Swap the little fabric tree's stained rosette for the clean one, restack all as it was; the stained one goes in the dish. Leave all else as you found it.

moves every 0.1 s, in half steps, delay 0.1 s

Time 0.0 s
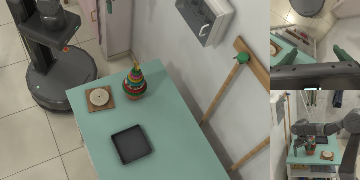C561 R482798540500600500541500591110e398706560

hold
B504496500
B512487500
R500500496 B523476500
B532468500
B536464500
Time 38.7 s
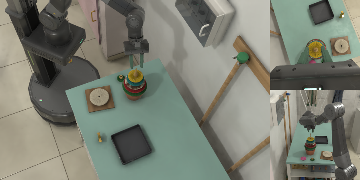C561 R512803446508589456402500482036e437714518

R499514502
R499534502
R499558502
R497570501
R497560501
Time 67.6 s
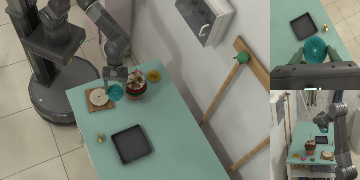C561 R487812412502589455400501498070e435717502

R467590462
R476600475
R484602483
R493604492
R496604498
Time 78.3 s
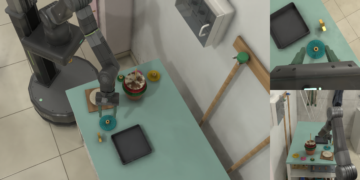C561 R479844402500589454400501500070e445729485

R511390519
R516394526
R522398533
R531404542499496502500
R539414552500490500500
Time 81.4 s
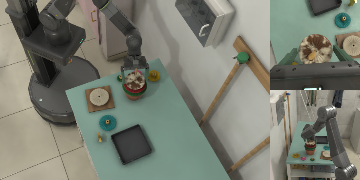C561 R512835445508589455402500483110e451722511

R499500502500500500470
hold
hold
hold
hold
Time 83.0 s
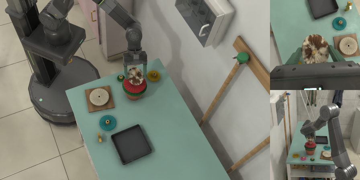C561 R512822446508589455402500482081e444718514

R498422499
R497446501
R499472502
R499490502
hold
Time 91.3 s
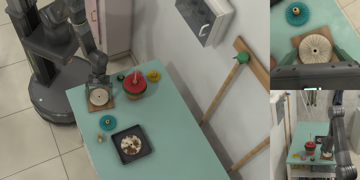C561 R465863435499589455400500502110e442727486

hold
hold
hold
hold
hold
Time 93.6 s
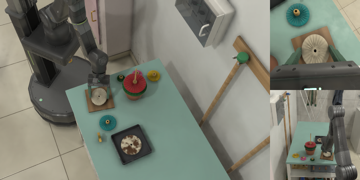C561 R465860435499589455400500502083e442726488

R504400502
R506390505
R511388505
R515388505
R521390508
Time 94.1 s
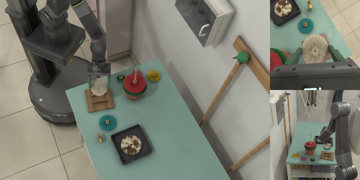C561 R467833436500589455400500502083e430714508

R531394509
R540398508499498502500
R558410513499492502500
R577426515500486500500
R593454519500484500500
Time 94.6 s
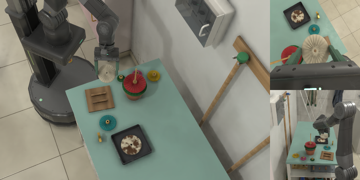C561 R479806439501589455400500498083e420709519

R604480519500484500500
R609496522500484500500
R605504522498484499500
R583508518499490497500
R555510511501496498500
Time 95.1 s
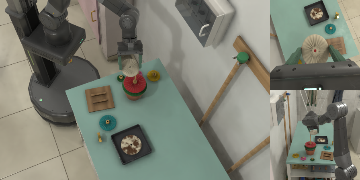C561 R507803445507589455401499483083e432712518

R526506506
hold
hold
hold
hold
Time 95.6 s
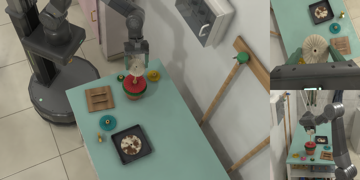C561 R512804446508589455402500482083e437714517

hold
R497508501
R497520501
R497532501
R497542501
R499558502
R499576502
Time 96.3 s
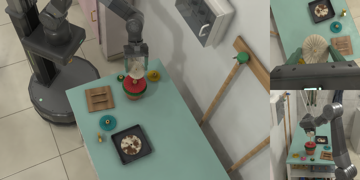C561 R512811446508589455402500482083e440715516

R497586501
R497582501
R497564501
R499544502
R497522501
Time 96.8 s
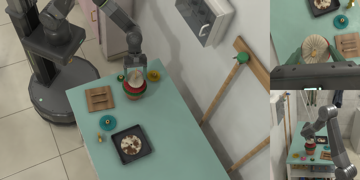C561 R512831446508589455402500482083e449721512

R497508501500500500527
hold
hold
hold
hold
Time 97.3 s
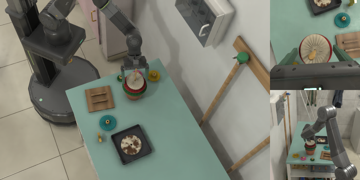C561 R512835446508589455402500482110e451722511

hold
R499478502
R498456499
R490432488
R477422473
R459432451500504500500
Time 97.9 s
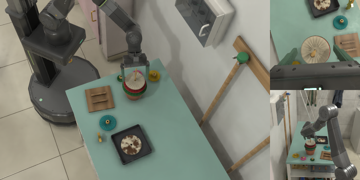C561 R511826445508589455402500482110e447719513

R446452432500508500500
R436472420500512500500
R433484419498512499460
R433496419498512499460
R434506417500512500460
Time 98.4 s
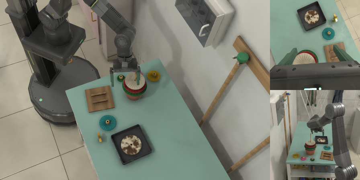C561 R498815426505589455401500490110e438716508

R436524420499512502500
R440544426499512502460
R451564441498508499460
R462582455498504499468
R474594472
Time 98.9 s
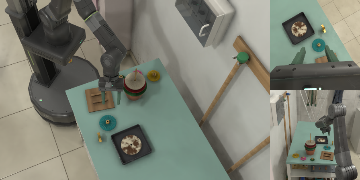C561 R482824405500589455400500500048e439721495

R484600483
R492602494
R498598499
R500578504
R500552504
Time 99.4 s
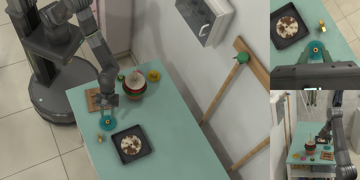C561 R478851400500589455400500501037e447732481

R498524504
R499506502
R499498502
hold
R499500502
R499510502
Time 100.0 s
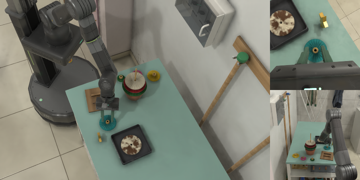C561 R478859400500589454400500500037e449736477

R499524502
R499528502
R498526504
R498516504
hold
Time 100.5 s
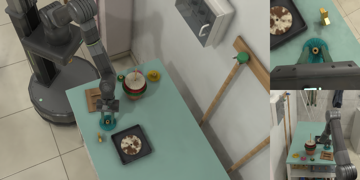C561 R478864400500589454400500500037e451739475

R499500502
R499498502500500500481
hold
hold
hold
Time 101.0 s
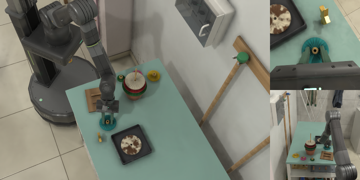C561 R478866400500589455400500500021e451740474

hold
hold
R499478502500500500497
R499452502
R500422504
R502402505
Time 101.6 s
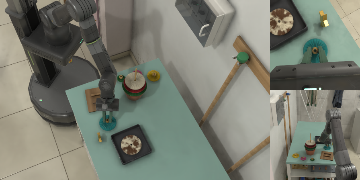C561 R478859400500589455400500500020e450737476

R505392509
R507390512
R510390516
R511392519
R517394524
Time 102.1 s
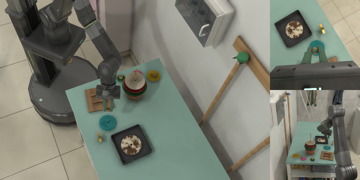C561 R480830403500589455400500500020e441724490

R524398534
R532404544500494500500
R540414555500490500500
R549436568500488500500
R559460580500488500500
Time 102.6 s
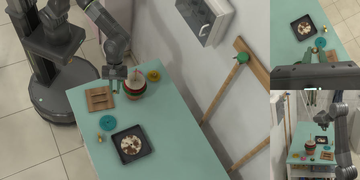C561 R489805414502589455400500495020e434716504

R564482584500488500500
R566494588500488500500
R566500588500488500500
R562504583500488500500
R546508565
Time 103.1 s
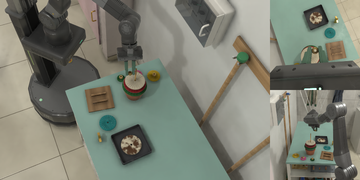C561 R506802438507589455401500484020e434713515

R531510546
R515506523
hold
hold
hold
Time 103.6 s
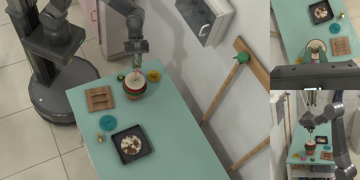C561 R512803446508589455402500482020e437714518

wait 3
R497498501
hold
hold
R497508501
R497520501
R497528501
R497534501
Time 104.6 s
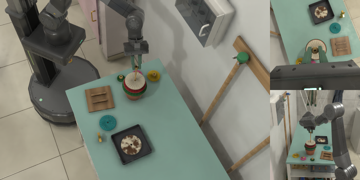C561 R512806446508589455402500482020e438714517

R499550502
R499568502
R497580501
R497580501
R497562501
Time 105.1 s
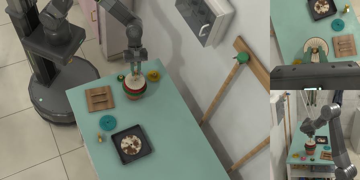C561 R512821446508589455402500482020e444717514

R497542501
R496522503
R499508502501500498516
hold
hold
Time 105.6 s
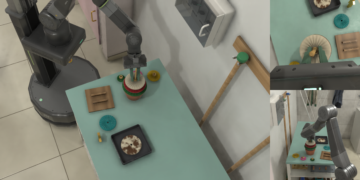C561 R512832446508589455402500482020e449721512

hold
hold
R497500501
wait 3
R496490518
R491480536
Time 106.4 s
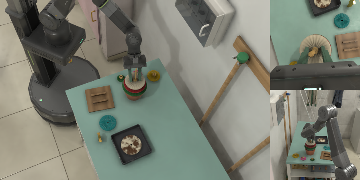C561 R512832446508589455402500482036e449721512

R480474546
R467474544
R441484525
R419494498
R412508466
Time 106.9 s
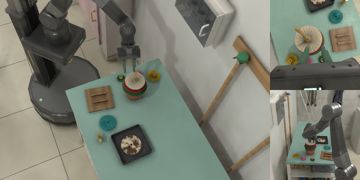C561 R502827455509589455402500482036e440715518

R424518441500504500500
R445528422499508502500
R462534413499510502500
R471536408500510500500
R474534407500510500540
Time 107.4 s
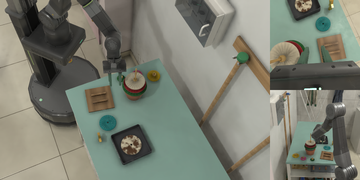C561 R486833436506589455401500488036e437715509

R477534406500510500540
R477538409498510499540
R478544412498512499540
R479552419498512499540
R482564431499508502540
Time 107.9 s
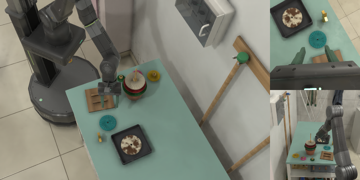C561 R481845411501589455400501498070e444725491

R486572446499502502527
R491564469
R494546488
R500522500
hold
